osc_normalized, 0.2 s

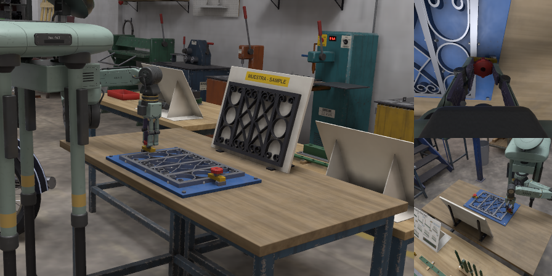R 515 -39 908, 0 0 -100, 18 98 0, 37. Base. Camera -885 -1420 1359, 77 60 -22, 63 -78 4

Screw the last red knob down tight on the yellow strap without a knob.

[0.000, 0.000, 0.000, -0.005, -0.001, -0.656, 1.00, 0.000, 0.000, 0.000]
